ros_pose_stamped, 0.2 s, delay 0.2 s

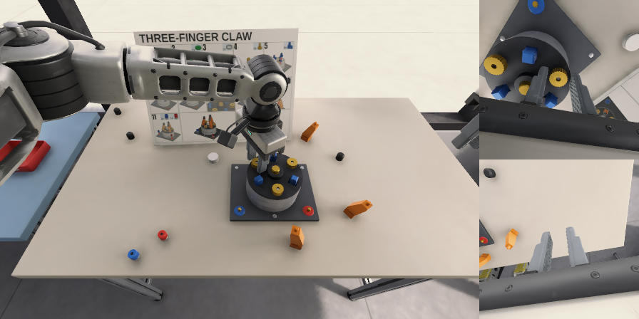R 399 -437 192, -1 0 -100, 1 -100 0, 22. L 429 -40 92, 0 0 -100, 87 50 -1, 33. Base. Head 0 52. Camera 116 0 495, 62 0 -78, 0 -100 0
right_pose: {position: {x: 0.3988, y: -0.4368, z: 0.1921}, orientation: {x: -1.000, y: -0.005, z: 0.003, w: 0.001}}
right_gripper: {position: 0.0220}
left_pose: {position: {x: 0.4291, y: -0.0404, z: 0.0925}, orientation: {x: -0.501, y: -0.865, z: 0.002, w: 0.001}}
left_gripper: {position: 0.0329}
base: {forward: 0.0000, left: 0.0000, turn_left: 0.000}
head: {pan: -0.001, tilt: 0.902}

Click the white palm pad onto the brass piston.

right_pose: {position: {x: 0.3988, y: -0.4368, z: 0.1922}, orientation: {x: -1.000, y: -0.005, z: 0.003, w: 0.001}}
left_pose: {position: {x: 0.4474, y: -0.0135, z: 0.1195}, orientation: {x: -0.378, y: -0.926, z: 0.002, w: 0.000}}
